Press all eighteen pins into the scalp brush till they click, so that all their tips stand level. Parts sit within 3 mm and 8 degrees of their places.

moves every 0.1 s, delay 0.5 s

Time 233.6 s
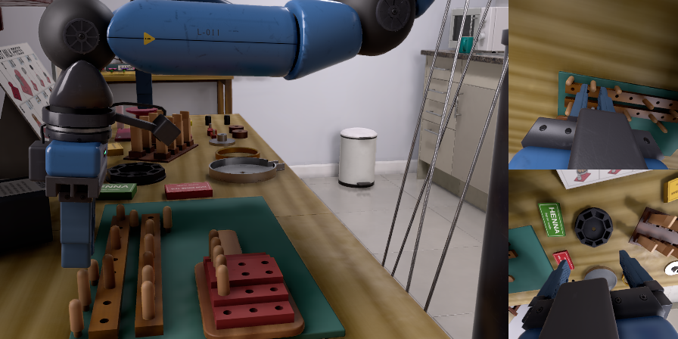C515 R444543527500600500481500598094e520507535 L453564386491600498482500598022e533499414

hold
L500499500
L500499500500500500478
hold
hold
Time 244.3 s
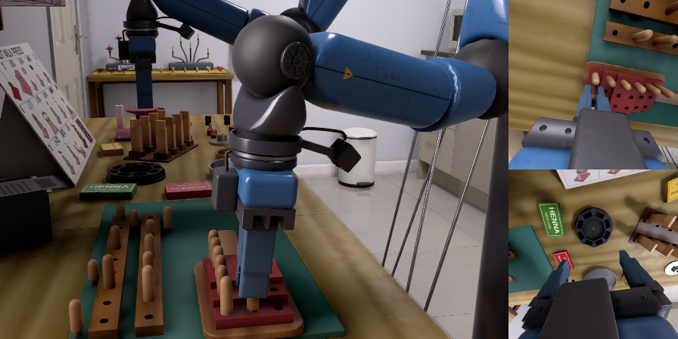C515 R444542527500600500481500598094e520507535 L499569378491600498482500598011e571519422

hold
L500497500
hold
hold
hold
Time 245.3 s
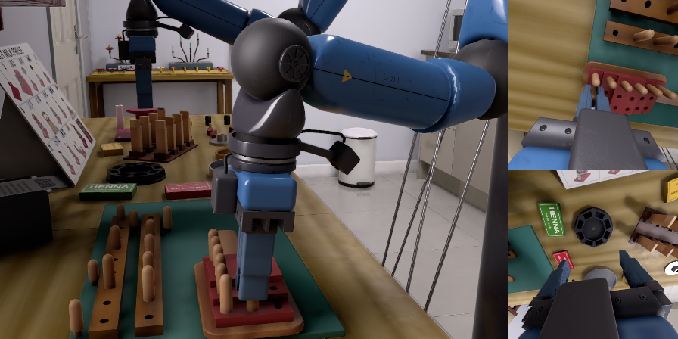C515 R444542527500600500481500598094e520507535 L499569378492600498482500598011e571519422

L500498500
L500489500
L498478500
L488473499
L476475498500500500506
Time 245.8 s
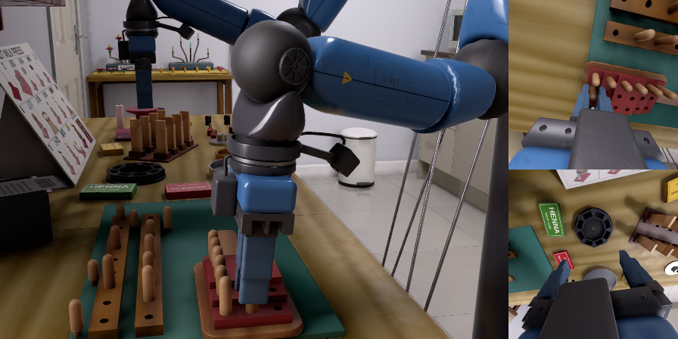C515 R444543527500600500481500598094e520507535 L499570378492600498482500598021e571519422

L463485496
L453497495
L449504495
L450507495
L452510496
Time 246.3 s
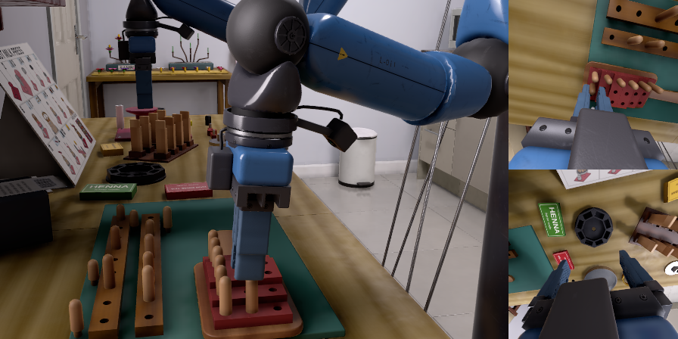C515 R444542527500600500481500598094e520507535 L496560377491600498482500598016e566517419

L455512496
L465512496
L475511497
L487507499
hold
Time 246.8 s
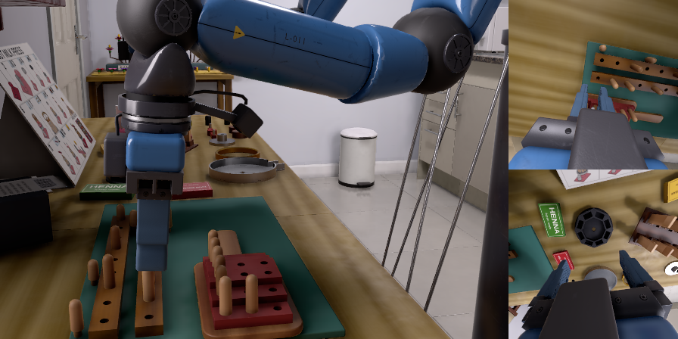C515 R444543527500600500481500598094e520507535 L467561374492600499482500598022e543506411

hold
hold
hold
hold
L501510499
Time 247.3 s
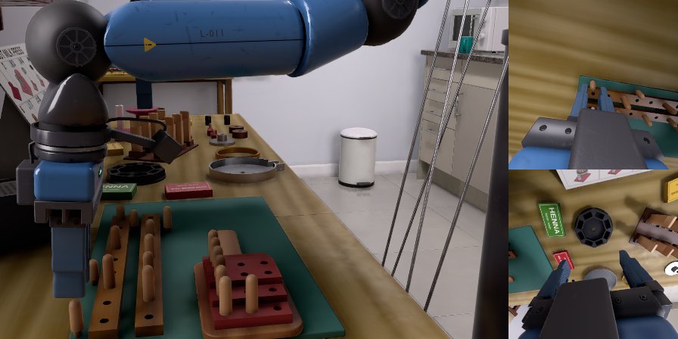C515 R444543527500600500481500598094e520507535 L455566373492600499482500598022e532496407

L501519500
L501518500
L500511500
L500505500
hold
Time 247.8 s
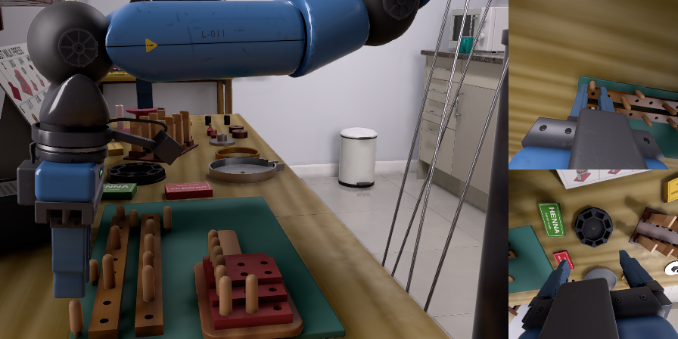C515 R444543527500600500481500598094e520507535 L455567373492600498482500598022e532496407

L501500500
L501500500500500500478
hold
hold
hold
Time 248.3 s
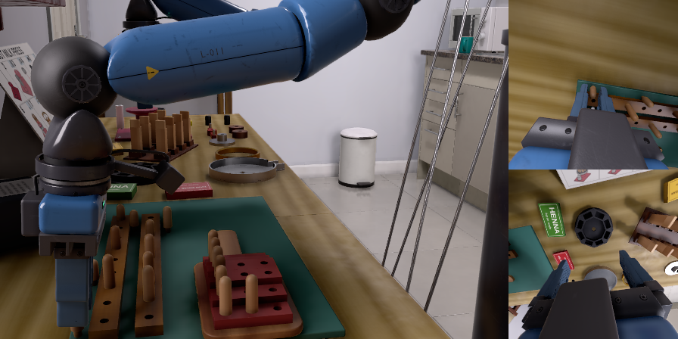C515 R444543527500600500481500598094e520507535 L456573373492600498482500598022e531495407

L500498500
L500488500
L502478501
L513472503
L526471506
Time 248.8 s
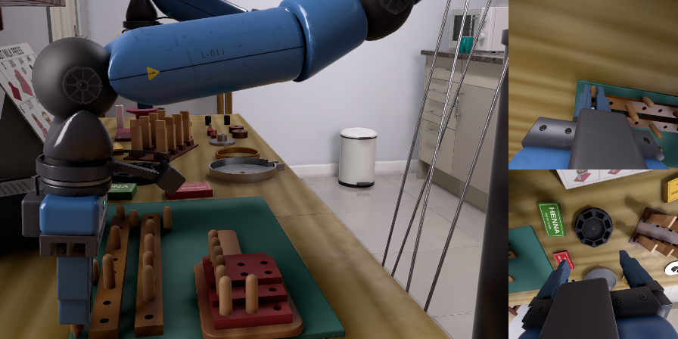C515 R444543527500600500481500598094e520507535 L456573373492600498482500598011e531495407

L537477509
L544484511
L548491512
L548495512
L547498512
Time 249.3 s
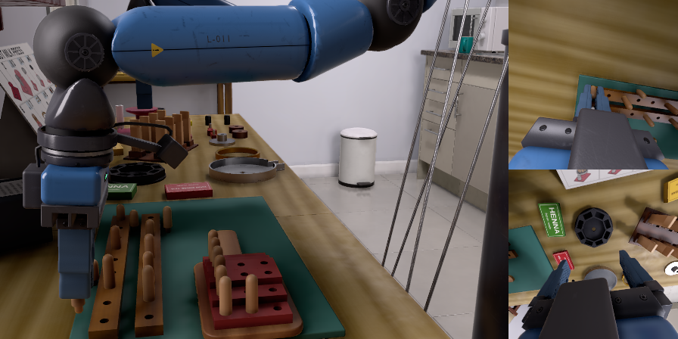C515 R444543527500600500481500598094e520507535 L461562375491600498482500598011e539502410

L545499511
L536502509
L526504507
L513503504
L504501501
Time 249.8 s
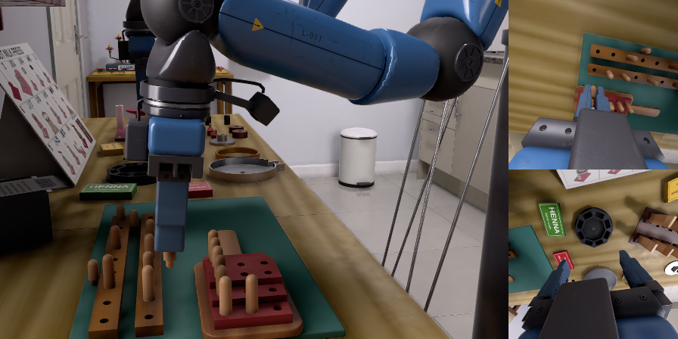C515 R444543527500600500481500598094e520507535 L484556380491600498482500598011e561516418

hold
hold
L500509500
L501518500
L501520500
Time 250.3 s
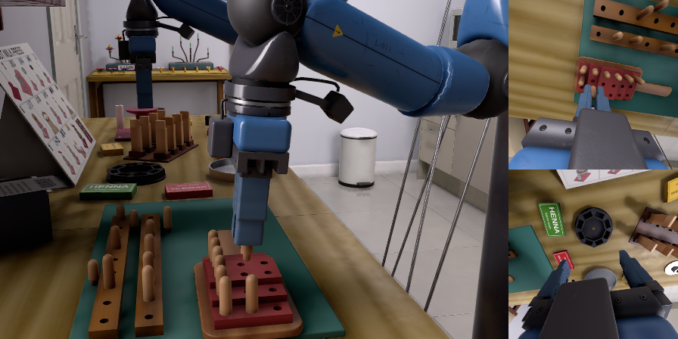C515 R444542527500600500481500598094e520507535 L498557384491600498482500598011e571519423

L500517500
L500514500
L500511500
L501511500
L501514500
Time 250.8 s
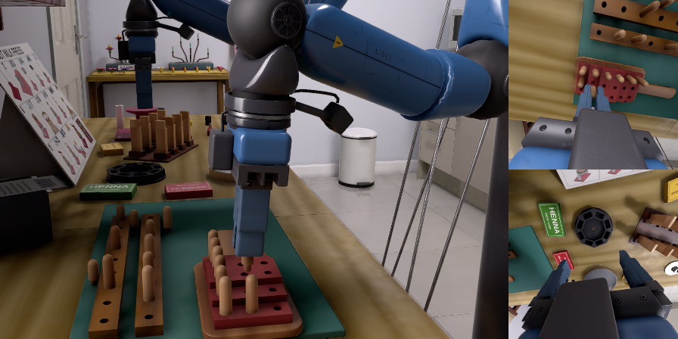C515 R444543527500600500481500598094e520507535 L499562384492600499482500598011e572520424

L500513500
L501508500
L500502500
L500497499
L500496499
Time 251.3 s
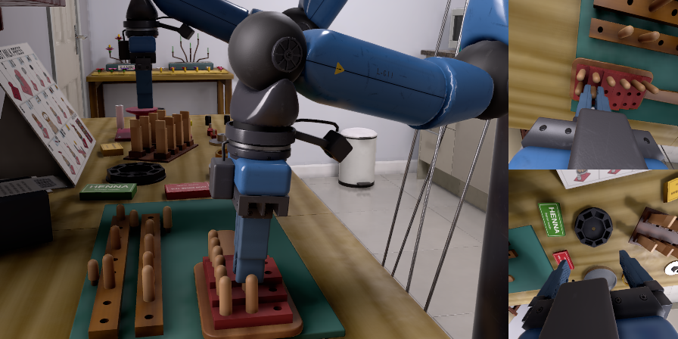C515 R444542527500600500481500598094e520507535 L498568384491600498482500598011e573520424

L500496500
hold
hold
hold
hold
